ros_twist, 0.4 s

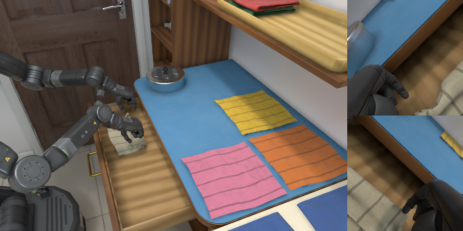R 591 -77 701, 9 2 -100, 98 17 9, 18, tips 15 24 124, 15 70 125, 6 44 74, -9 40 66, -22 39 60. L 612 131 705, 9 0 -100, -98 18 -9, 17, tips 15 -24 124, 15 -69 126, 6 -43 75, -10 -40 66, -21 -39 59. Base. Camera 476 -942 1470, 25 75 -61, 94 -34 -3

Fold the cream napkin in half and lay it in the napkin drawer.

right_twist: {linear: {x: 0.012, y: 0.008, z: 0.006}, angular: {x: -0.02, y: 0.08, z: 0.00}}
right_gripper: {position: 0.018}
right_thumb: {thumb_x: 0.000, thumb_y: 0.000, thumb_z: 0.000}
right_index: {index_x: 0.000, index_y: 0.000, index_z: 0.000}
right_middle: {middle_x: 0.000, middle_y: 0.000, middle_z: 0.000}
right_ring: {ring_x: 0.000, ring_y: 0.000, ring_z: 0.000}
right_little: {little_x: 0.000, little_y: 0.000, little_z: 0.000}
left_twist: {linear: {x: -0.011, y: -0.002, z: 0.007}, angular: {x: -0.01, y: 0.09, z: -0.02}}
left_gripper: {position: 0.017}
left_thumb: {thumb_x: 0.000, thumb_y: 0.000, thumb_z: 0.000}
left_index: {index_x: 0.000, index_y: 0.000, index_z: 0.000}
left_middle: {middle_x: 0.000, middle_y: 0.000, middle_z: 0.000}
left_ring: {ring_x: 0.000, ring_y: 0.000, ring_z: 0.000}
left_little: {little_x: 0.000, little_y: 0.000, little_z: 0.000}
cmd_vel: {linear: {x: 0.000, y: 0.000}, angular: {z: 0.000}}
